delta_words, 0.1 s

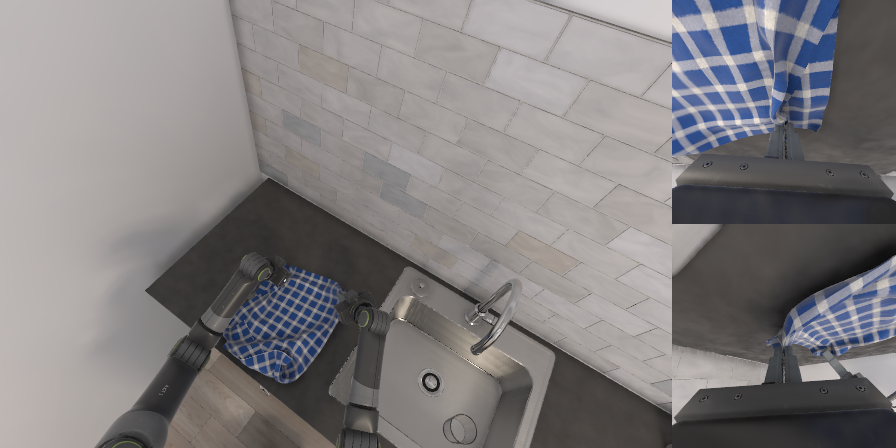R 76 1024 422, -35 70 62, -87 1 -50, 2. L -111 1059 513, 31 88 35, -76 1 64, 3. Camera 1267, 5 83 56, 100 -6 0

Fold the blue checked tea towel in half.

R right 0 close 2 L right 5 down 2 near 9 cw 8 close 1
